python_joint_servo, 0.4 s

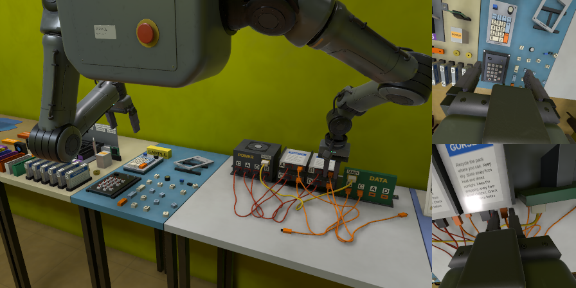R joints 44 54 -69 83 -55 -25 104, 498 -375 96, 21 0 -98, 0 -100 0, 22. L joints -23 1 11 137 39 -102 -46, 305 350 223, 26 0 -97, 0 -100 0, 94. Torso joints 609. Base. Camera -579 -399 593, 85 37 -36, 40 -92 1
right.servo_j([0.771, 0.949, -1.207, 1.442, -0.961, -0.445, 1.811])
right.gripper.move(0.022)
left.servo_j([-0.402, 0.014, 0.191, 2.388, 0.673, -1.781, -0.809])
left.gripper.move(0.094)
torso.move(0.609)
base.move(0.000, 0.000, 0.000)

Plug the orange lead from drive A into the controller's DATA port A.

right.servo_j([0.788, 0.991, -1.227, 1.513, -0.976, -0.437, 1.825])
left.servo_j([-0.403, 0.011, 0.192, 2.386, 0.674, -1.777, -0.813])
torso.move(0.610)
base.move(0.000, 0.000, -0.001)
